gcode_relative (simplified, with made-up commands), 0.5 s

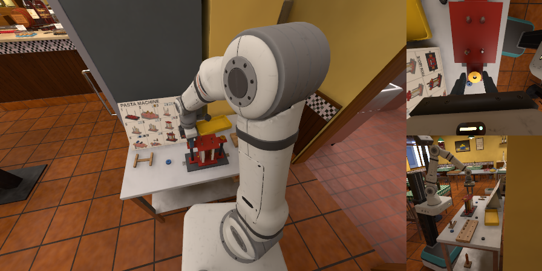R 432 193 191, 0 0 -100, -96 -27 0, 38. Base. Camera 2 147 721, 66 -3 -75, -4 -100 0

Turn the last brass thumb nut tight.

G91 G1 X0.1 Y0.5 Z-0.8 A0.0 B0.1 C56.7 S38.0
